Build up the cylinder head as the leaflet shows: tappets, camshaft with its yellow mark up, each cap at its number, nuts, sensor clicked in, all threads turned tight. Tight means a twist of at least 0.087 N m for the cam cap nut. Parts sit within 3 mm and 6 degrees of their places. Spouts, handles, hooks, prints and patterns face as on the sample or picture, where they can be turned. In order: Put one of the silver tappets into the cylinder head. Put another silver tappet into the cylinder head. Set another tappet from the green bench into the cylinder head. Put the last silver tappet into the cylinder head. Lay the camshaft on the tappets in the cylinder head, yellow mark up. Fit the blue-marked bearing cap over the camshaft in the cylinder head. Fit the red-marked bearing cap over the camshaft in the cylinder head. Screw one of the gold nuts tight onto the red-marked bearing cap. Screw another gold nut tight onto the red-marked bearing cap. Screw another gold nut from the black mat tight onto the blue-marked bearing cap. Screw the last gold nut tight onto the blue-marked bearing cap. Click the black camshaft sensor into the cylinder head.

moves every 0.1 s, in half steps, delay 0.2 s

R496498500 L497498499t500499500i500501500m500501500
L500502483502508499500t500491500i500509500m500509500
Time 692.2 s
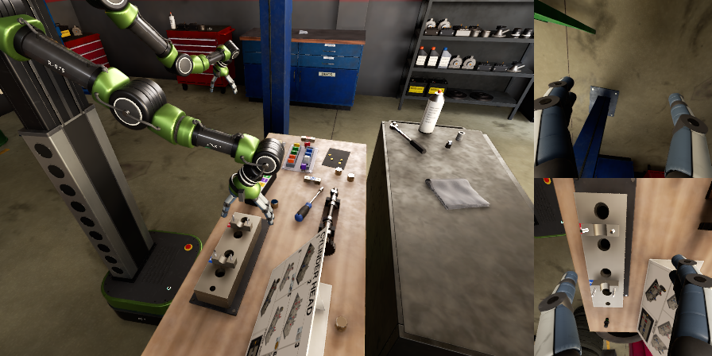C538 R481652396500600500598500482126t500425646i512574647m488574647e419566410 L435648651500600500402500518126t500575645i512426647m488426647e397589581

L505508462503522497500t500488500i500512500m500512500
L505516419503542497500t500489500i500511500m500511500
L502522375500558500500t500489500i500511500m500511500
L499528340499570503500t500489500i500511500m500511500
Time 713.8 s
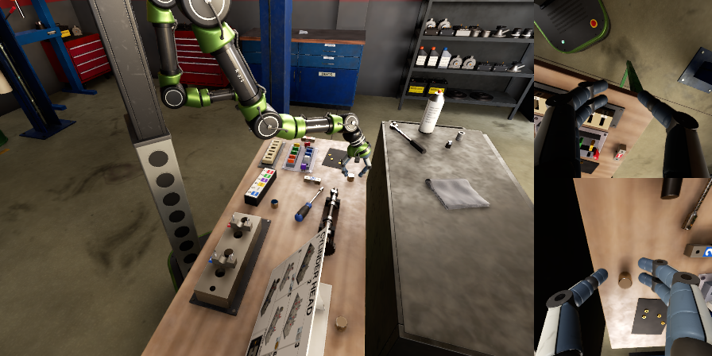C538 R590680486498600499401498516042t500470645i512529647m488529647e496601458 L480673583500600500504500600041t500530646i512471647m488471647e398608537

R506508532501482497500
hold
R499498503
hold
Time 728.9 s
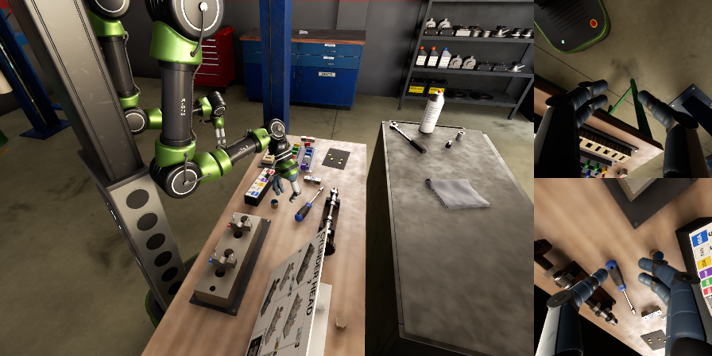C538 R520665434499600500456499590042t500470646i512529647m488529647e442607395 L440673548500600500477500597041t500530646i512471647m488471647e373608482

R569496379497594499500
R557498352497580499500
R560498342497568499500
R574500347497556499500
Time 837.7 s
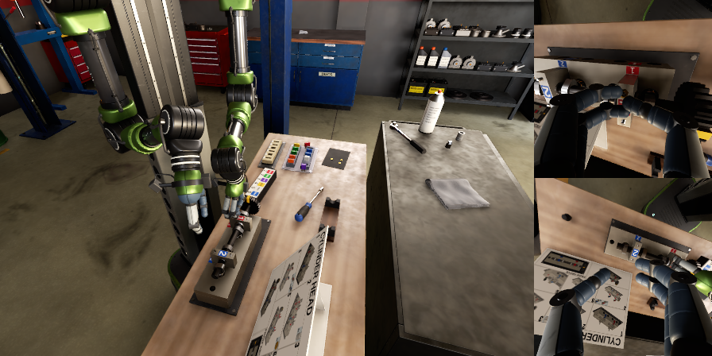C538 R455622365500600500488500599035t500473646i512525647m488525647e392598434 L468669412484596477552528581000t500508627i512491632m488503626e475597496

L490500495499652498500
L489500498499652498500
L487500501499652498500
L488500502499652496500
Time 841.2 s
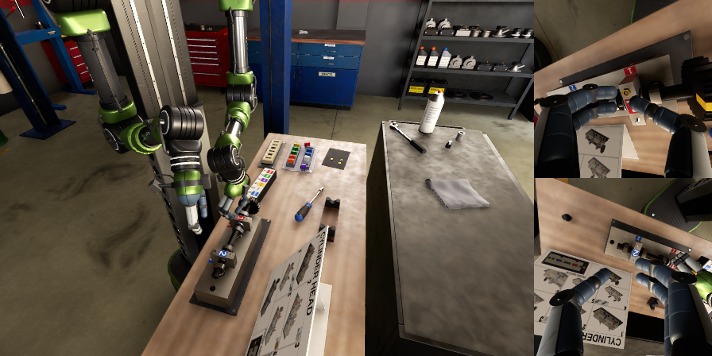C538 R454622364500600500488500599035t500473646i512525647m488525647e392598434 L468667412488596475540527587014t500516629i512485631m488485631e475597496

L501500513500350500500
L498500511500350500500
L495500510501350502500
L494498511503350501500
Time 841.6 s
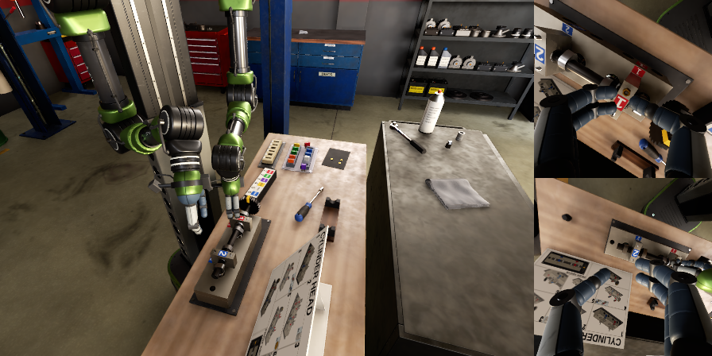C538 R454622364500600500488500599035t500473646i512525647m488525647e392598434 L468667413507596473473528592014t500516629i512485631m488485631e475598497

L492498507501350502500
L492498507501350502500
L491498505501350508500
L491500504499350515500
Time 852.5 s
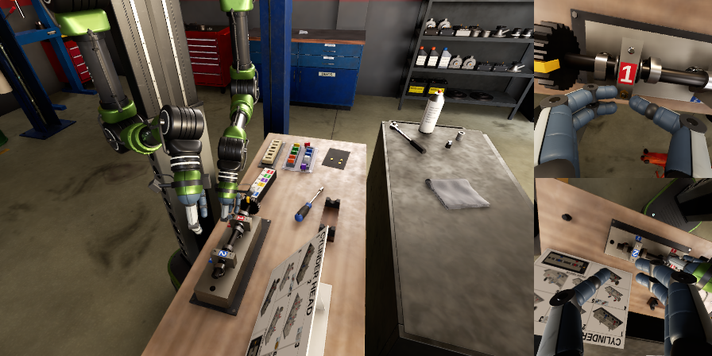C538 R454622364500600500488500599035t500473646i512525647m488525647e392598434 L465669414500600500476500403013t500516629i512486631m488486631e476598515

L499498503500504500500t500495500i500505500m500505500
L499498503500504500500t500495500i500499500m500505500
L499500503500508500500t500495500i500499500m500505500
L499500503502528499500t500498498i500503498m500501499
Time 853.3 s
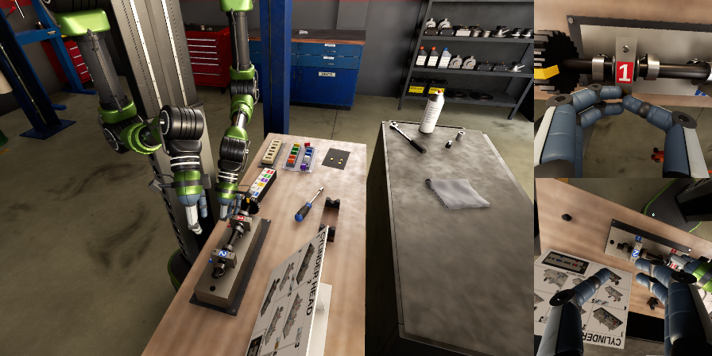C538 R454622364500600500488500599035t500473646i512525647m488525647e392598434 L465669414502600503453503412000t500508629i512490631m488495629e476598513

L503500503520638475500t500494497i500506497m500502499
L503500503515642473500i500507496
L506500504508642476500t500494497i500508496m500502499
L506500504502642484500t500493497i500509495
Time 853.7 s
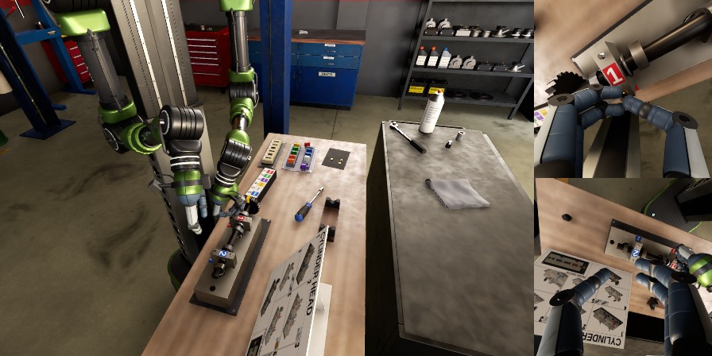C538 R454622364500600500488500599035t500473646i512525647m488525647e392598434 L466669415517598506412518456000t500508628i512490632m488497629e475598503

L507500502501640491500m500502499
L509500501500640496500t500493496i500510494m500502499
L508500499501640497500t500493496
L507500497502642499500t500492496i500511493m500503499
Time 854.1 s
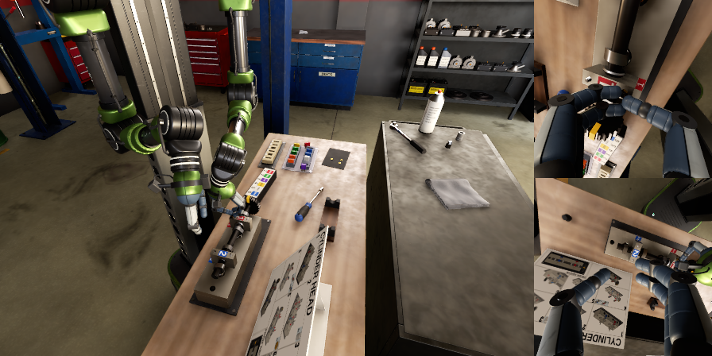C538 R454622364500600500488500599035t500473646i512525647m488525647e392598434 L467669415525596491408527529000t500508629i512490632m488497628e475598500

L507500495502642499500
L506500493502640499500t500491495i500512492m500503498
L503500492502640499500
L502500493502640499500i500513491
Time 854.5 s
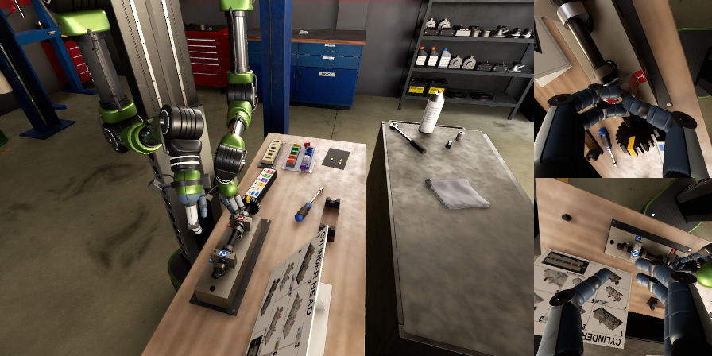C538 R454622364500600500488500599035t500473646i512525647m488525647e392598434 L468669414512596475455528585000t500507628i512490632m488499628e475598498

L501500491501642497500t500490494m500503498
L499500492501642497500
L497500493499642498500t500489493i500515490m500504497
L495500493499642498500
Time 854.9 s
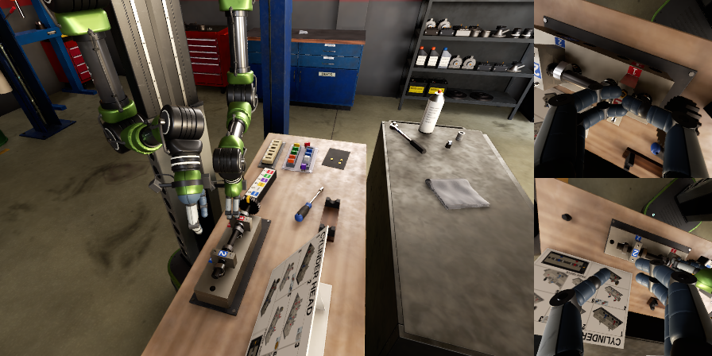C538 R455622364500600500488500599035t500473646i512525647m488525647e392598434 L468669413489596475535527589000t500507628i512490632m488499628e475597496

L493500494499642498500
L492500495499642496500t500488493i500516489m500505497
L490500497499642496500
L491500499499642496500
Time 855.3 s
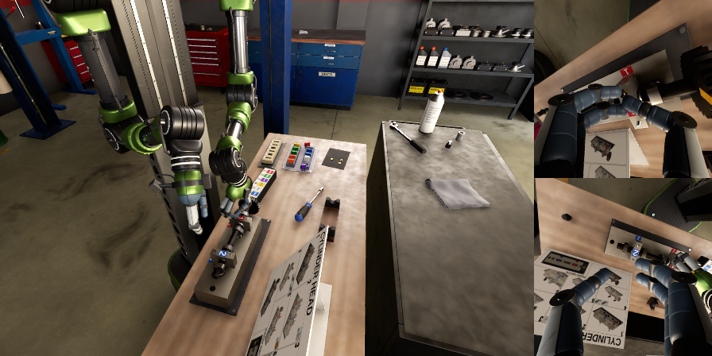C538 R455622364500600500488500599035t500473646i512525647m488525647e392598434 L467669412474596490587528540000t500507628i512490632m488499627e474597495

L489500500497642499500t500487491i500517487m500505496
L490500502497642499500
L489500504497642499500
L490500506497640499500t500486491i500518487m500506496
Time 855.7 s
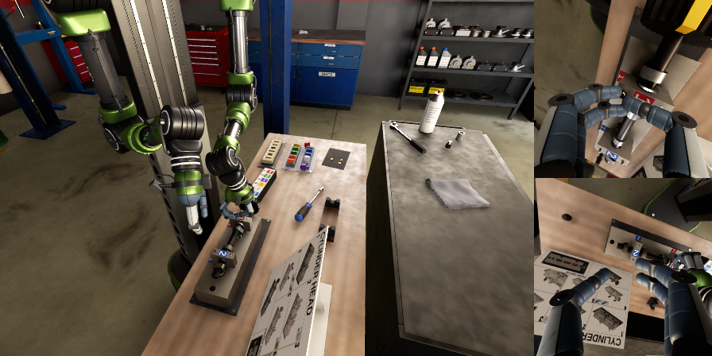C538 R455622364500600500488500599035t500473646i512525647m488525647e392598434 L466669412473596508593528476000t500507628i512490632m488500627e474598497

L492500507497636499500i500519486
L494500507497618499500t500485490m500506495
L494500507496594500500
L496500506496560501500t500484489i500520484m500507494
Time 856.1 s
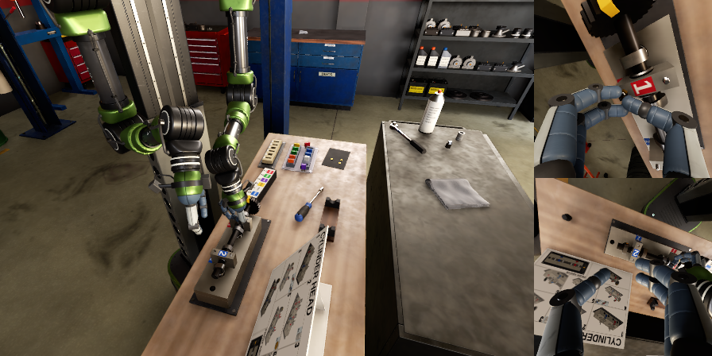C538 R454622364500600500488500599035t500473646i512525647m488525647e391598434 L465669412486596524551528419000t500507628i512490632m488500627e475598498

hold
Lt500483488i500521483m500508494
hold
hold
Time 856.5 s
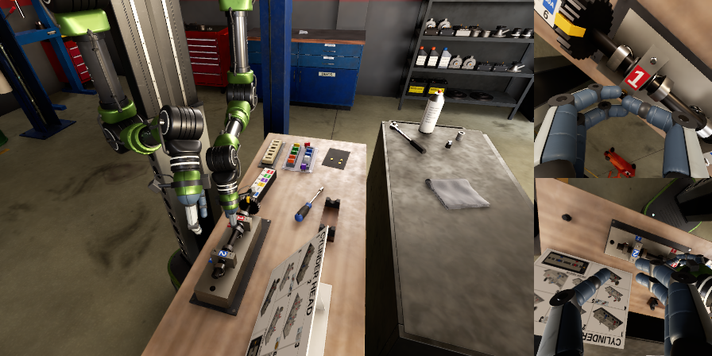C538 R454622364500600500488500599035t500473646i512525647m488525647e392598434 L465669413494596526522527406000t500507628i512490632m488501627e475598500

hold
L500498504t500487492i500517488m500506496
Lt500495498i500506497m500502499
L500494504t500501500i500499500m500499500
L500490504500496500500t500502500i500498500m500498500
L501486502500474500500t500504500i500496500m500497500
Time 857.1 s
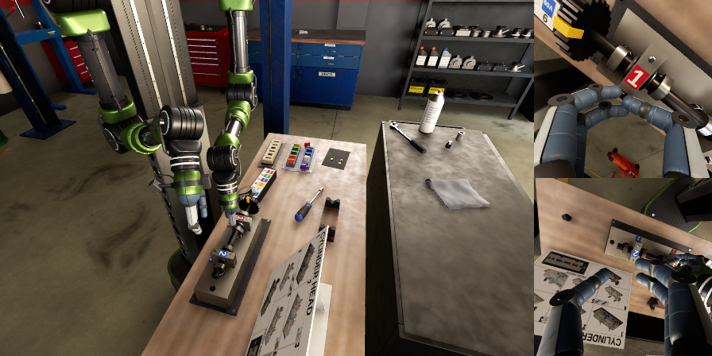C538 R454622364500600500488500599035t500473646i512525647m488525647e392598434 L465669413494596526521527406000t500508629i512490632m488500628e475598500

L502486499500446500500t500507500i500493500m500489501
L503490497499412498500i500496499m500488502
L503494497499388498500m500489502
L505498496499372498500t500502501i500500499
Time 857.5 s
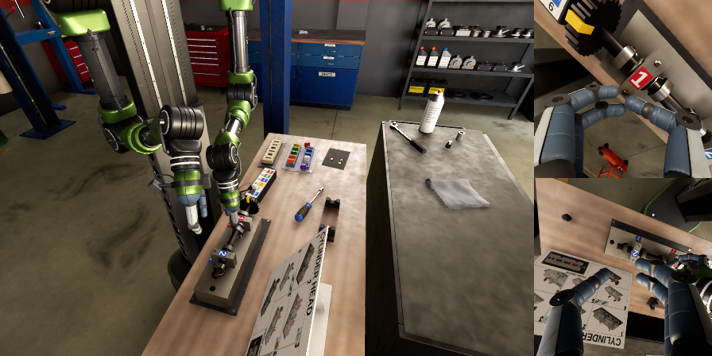C538 R454622364500600500488500599035t500473646i512525647m488525647e392598434 L465667413486596524549527417010t500515629i512484632m488490629e475598500

L507498497499364498500
L507498497499360498500m500498501
L508498499499358498500
L507498502499358498500
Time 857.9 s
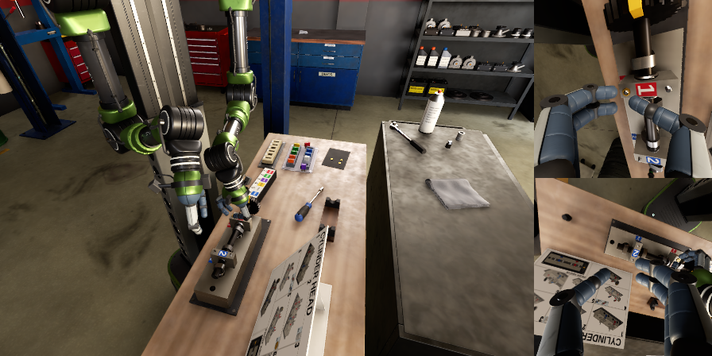C538 R454622364500600500488500599035t500473646i512525647m488525647e392598434 L466667412475596511589527463014t500516630i512485631m488486630e474598498

L508500503499360498500
L508500505500360500500
L507500506500360500500
L507498506502360499500
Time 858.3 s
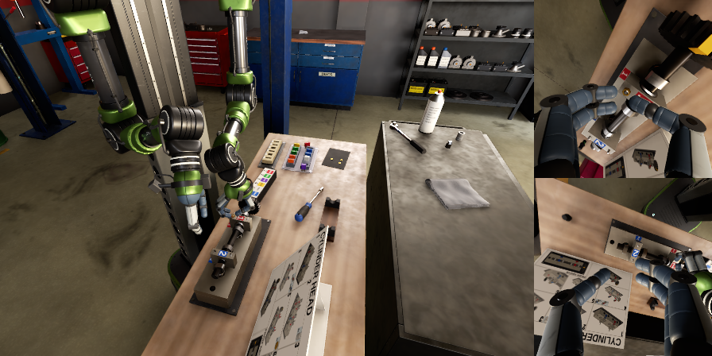C538 R454622364500600500488500599035t500473646i512525647m488525647e392598434 L467667412475596488586528543014t500516630i512485631m488485631e474597496

L505498509502360499500
L504498509502360499500
L502498510502360499500
L502500510502358499500
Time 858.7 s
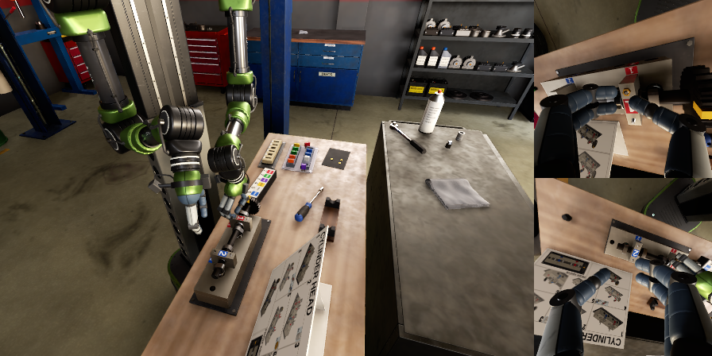C538 R454622364500600500488500599035t500473646i512525647m488525647e392598434 L468667412488596475540528587014t500516630i512485631m488485631e475597496

L500500511502358499500
L498500511500358500500
L495498510500360500500
L494498511501360502500
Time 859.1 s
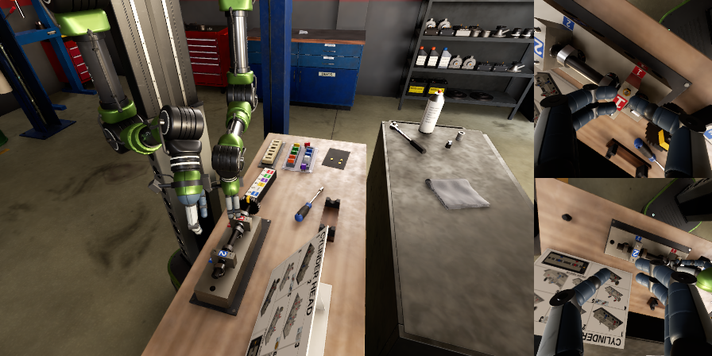C538 R454622364500600500488500599035t500473646i512525647m488525647e392598434 L468667413509596474468528591014t500516630i512485631m488485631e475598497

L493498509501360502500
L492500507501358502500
L491500505501358504500
L491498504500358511500
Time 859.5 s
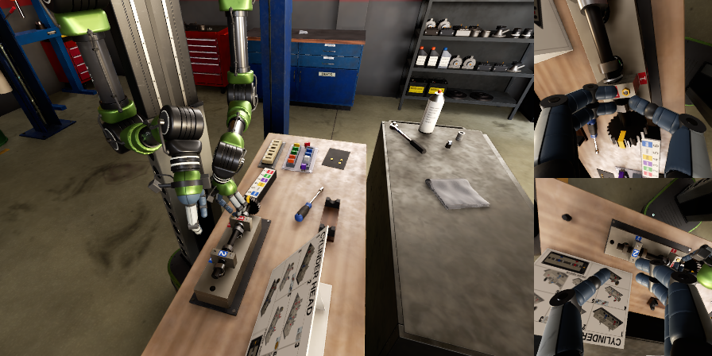C538 R454622364500600500488500599035t500473646i512525647m488525647e392598434 L468667414525596488414528543014t500516630i512485631m488485631e475598499

L493498503498360518500
L494498502493360526500
L494500500486360531500
L496498500481360529500
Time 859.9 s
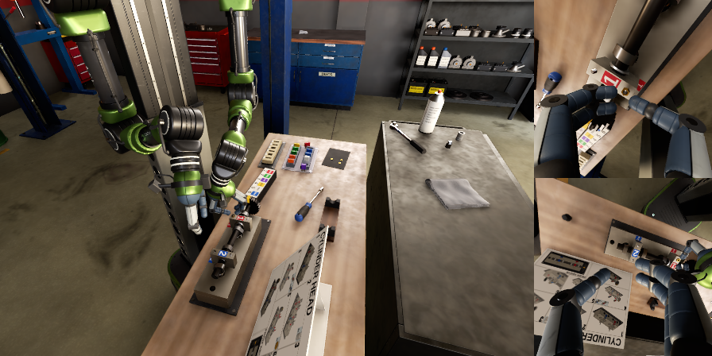C538 R454622364500600500488500599035t500473646i512525647m488525647e392598434 L467667414520598506407521470014t500516630i512485631m488485631e475598502

L496500500477364524500
L495502498480382516500
L495506498485406510500
L494508496491438505500
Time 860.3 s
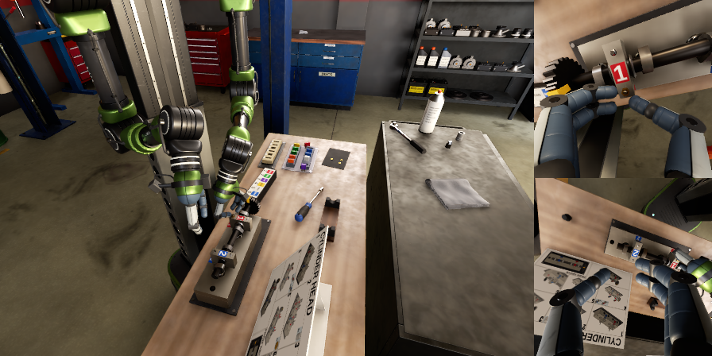C538 R454622364500600500488500599035t500473646i512525647m488525647e392598434 L466667414503600504451505413014t500516630i512485631m488485631e476598513

L495510498
hold
L499506503
hold
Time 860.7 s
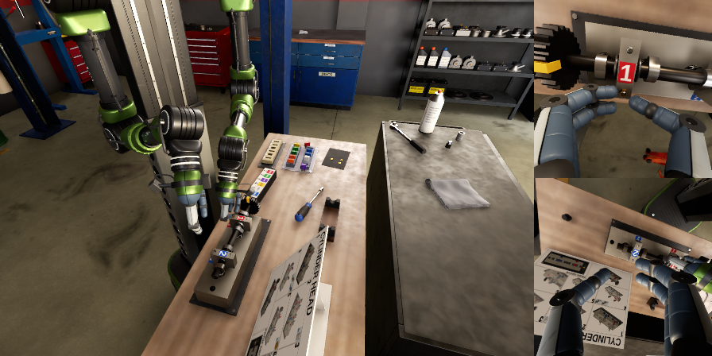C538 R454622364500600500488500599035t500473646i512525647m488525647e392598434 L465669413500600501476501403014t500516630i512485631m488485631e476598515

hold
hold
hold
L498498501499502498500t500496500i500505500m500504500
Lt500495500m500505500
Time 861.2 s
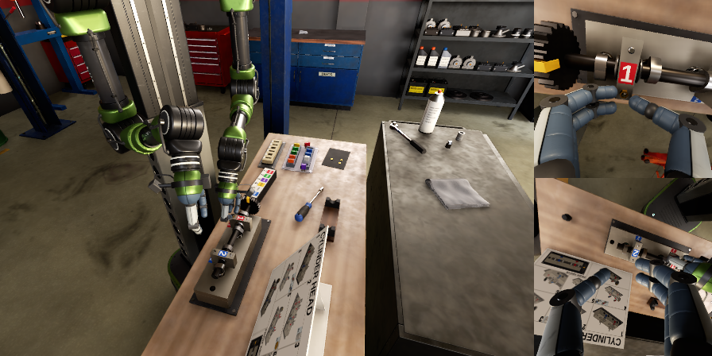C538 R454622364500600500488500599035t500473646i512525647m488525647e392598434 L465669414500600501476500403014t500516630i512485631m488485631e476598515

L498498501500504500500t500495500i500505500m500505500
L499500503500504500500t500495500i500506500m500505500
L501500502500504500500t500495500i500506500m500505500
L501500502500508500500t500495500i500501499m500505500
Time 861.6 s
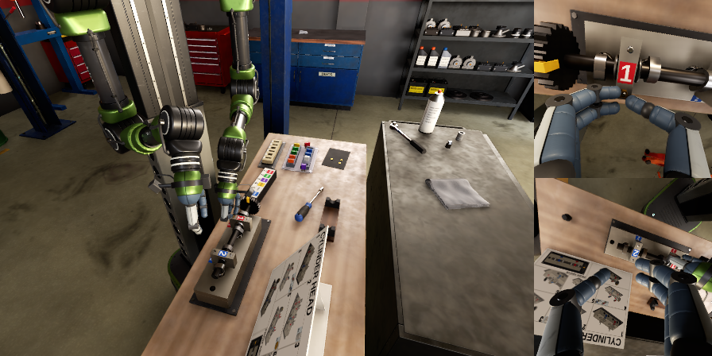C538 R454622364500600500488500599035t500473646i512525647m488525647e392598434 L465669414500600500474501403004t500511630i512489631m488490631e476598515

L499500503502528499500t500497497i500504497m500502498
L500500504506554498500t500490492i500510493m500506495
L502500506512588491500t500489491i500512493m500506495
L502498506518614487500t500492495i500509495m500503498
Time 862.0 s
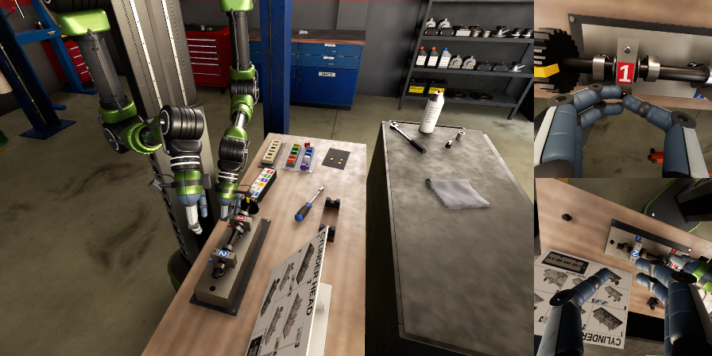C538 R454622364500600500488500599035t500473646i512525647m488525647e392598434 L465669414501600502462502407000t500508629i512490632m488495629e476598514

L502498506519634478500t500490493i500511493m500503499
L502498506520642473500t500489492i500513492m500503498
L505498507513646473500t500487490i500514491m500505497
L507498506509646477500t500486489i500516489m500506496
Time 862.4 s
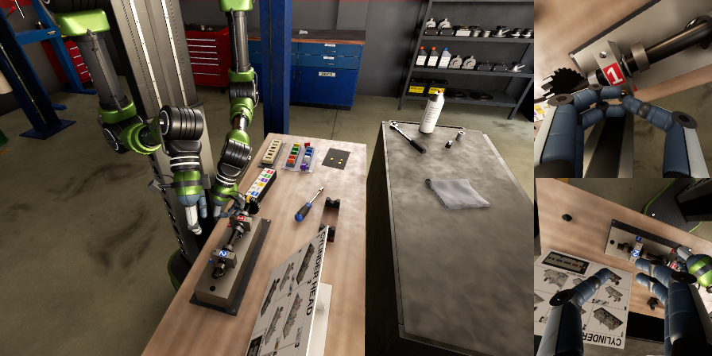C538 R454622364500600500488500599035t500473646i512525647m488525647e392598434 L466669414515599507415516450000t500507628i512489632m488498627e475598505

L508498503503646486500t500484488i500518488m500507496
L510498503502646493500t500484487i500519486m500507495
L509496501501646497500t500483487i500520486m500507495
L510496498500648500500
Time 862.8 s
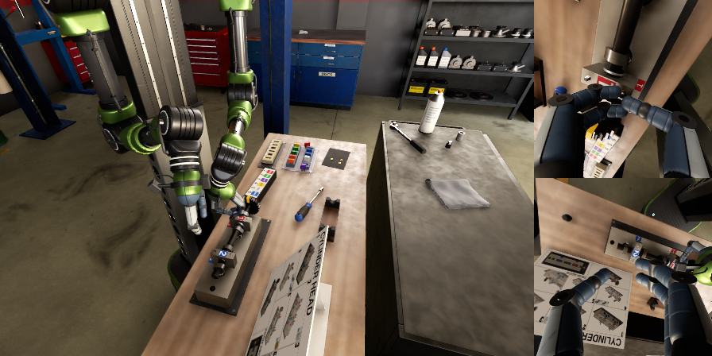C538 R454622364500600500488500599035t500473646i512525647m488525647e392598434 L467669415526596492407527526000t500507628i512489632m488500626e475598500

L509496496500646500500t500483488
L509496495502646499500
L506496493502646499500
L505496492502646499500
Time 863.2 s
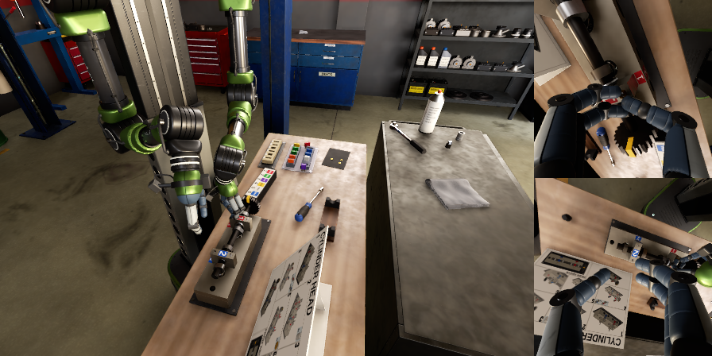C538 R454622364500600500488500599035t500473646i512525647m488525647e392598434 L468669414512596476454527584000t500507627i512489632m488500626e475598498

L503498490502646499500
L501496491501646497500
L498496490499646498500i500521485
L496496491499646498500
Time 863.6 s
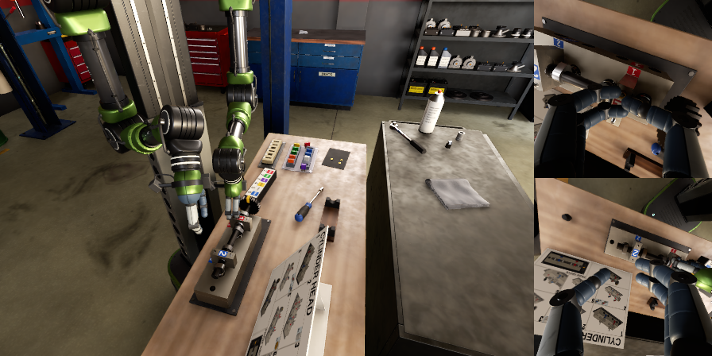C538 R455622365500600500488500599035t500473646i512525647m488525647e392598434 L468669413491596474528527592000t500507628i512489632m488500626e475597496

L495496491499648498500
L493496492499648498500
L492496495499648496500
L490496495499648496500t500484489i500521484
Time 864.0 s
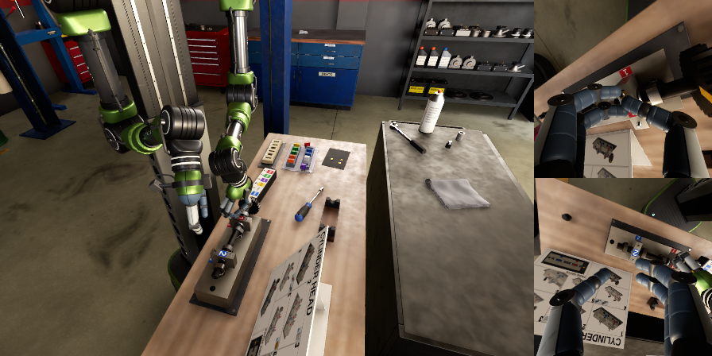C538 R455622364500600500488500599035t500473646i512525647m488525647e392598434 L468669412474596488585528544000t500507628i512489632m488500626e475597496

L489496498497646497500
L489496500497646499500
L488498502497646499500
L489498504497644499500
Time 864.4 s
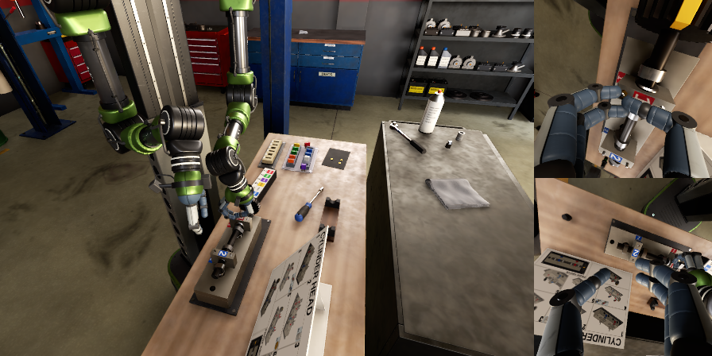C538 R455622364500600500488500599035t500473646i512525647m488525647e392598434 L466669412475596512588528461000t500507628i512489632m488500626e474598497

L491498505497624499500
L493498505497598499500
L495498504497562499500
Lt500484490i500522483
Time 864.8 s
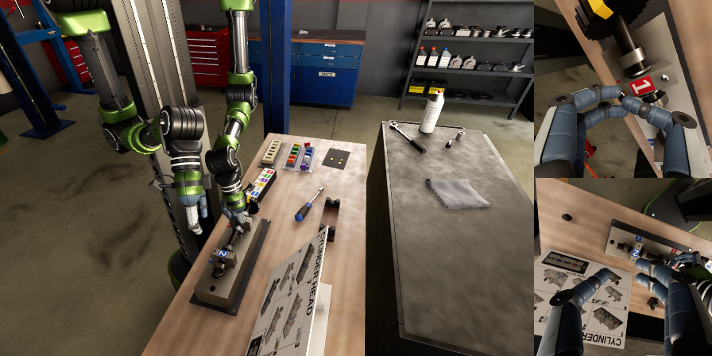C538 R454622364500600500488500599035t500473646i512525647m488525647e391598434 L466670412486596524550528418000t500507628i512489632m488500626e475598498

hold
L497496503498504501500
hold
hold
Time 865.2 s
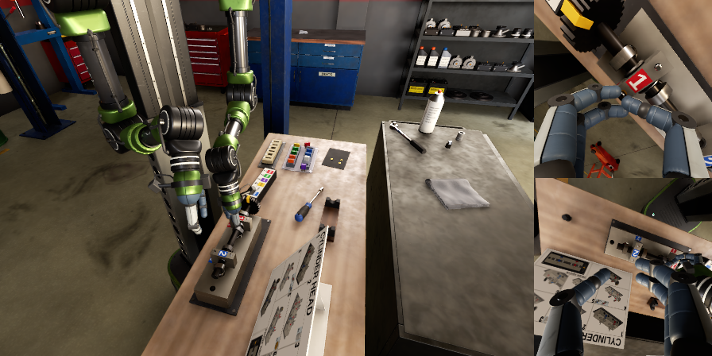C538 R454622364500600500488500599035t500473646i512525647m488525647e391598434 L465669412490596525538527412000t500507628i512489633m488500626e475598499

Lt500488493i500518488m500506497
Lt500496498i500507496m500502499
L498492505t500501500i500499500m500499500
L499488503500496500500t500502500i500497500m500497500
L501486502500474500500t500503500i500495500m500496500
L502488499500446500500t500507500i500493499m500489501
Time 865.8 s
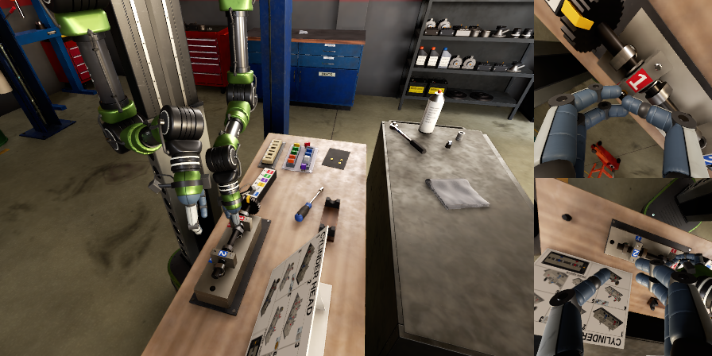C538 R454622364500600500488500599035t500473646i512525647m488525647e391598434 L465669413490596525538527412000t500508629i512489632m488499627e475598499

L504490499500412500500i500496499m500489503
L506494498500384500500t500505501i500499499m500490503
L506496498499368498500i500501499m500494502
L508498499499360498500
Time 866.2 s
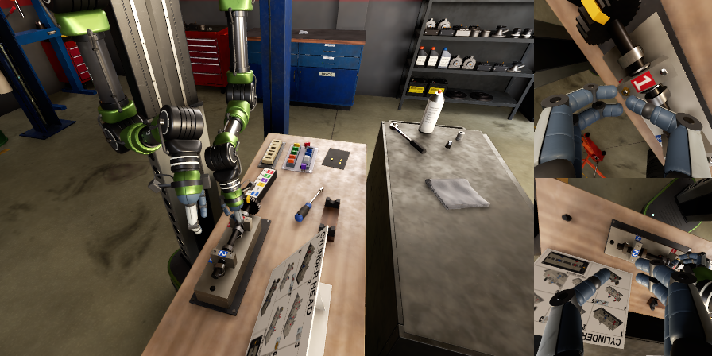C538 R454622364500600500488500599035t500473646i512525647m488525647e392598434 L465667412482596521563528428010t500514629i512484632m488490629e475598498

L508498499499358498500t500501500m500498501
L509500501499358498500
L508500503499358498500
L508500505501358497500
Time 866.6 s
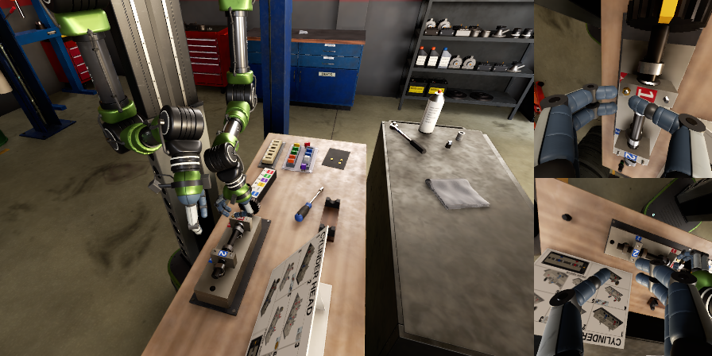C538 R454622364500600500488500599035t500473646i512525647m488525647e392598434 L466667412472596503596528491013t500516629i512485631m488486630e474598497

L507498506502356499500
L505498509502356499500
L504498509502358499500
L504500509502358499500
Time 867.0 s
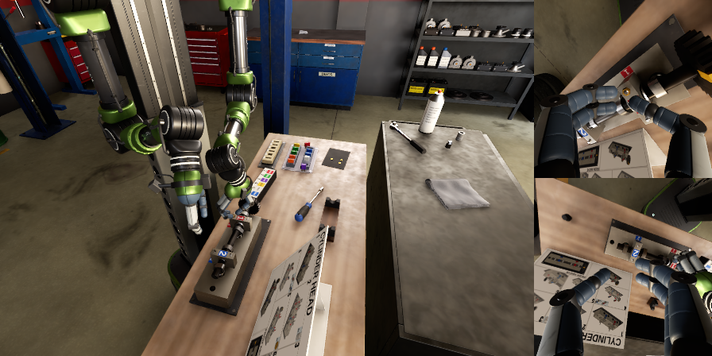C538 R454622364500600500488500599035t500473646i512525647m488525647e392598434 L467667412478596483574528561014t500516629i512485631m488485631e474597496

L502500510502358499500
L502500510502356499500
L500498511502356499500
L498498511502356499500
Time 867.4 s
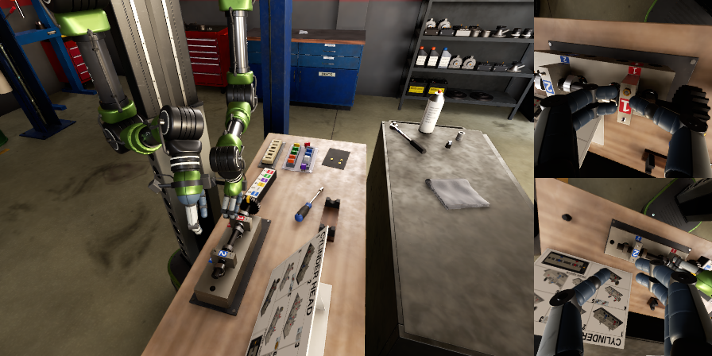C538 R454622364500600500488500599035t500473646i512525647m488525647e392598434 L468667412497596473510527596014t500516629i512485631m488485631e475597496

L495498510506356504500
L495498510512356510500
L495498508517358521500
L496498506516358530500
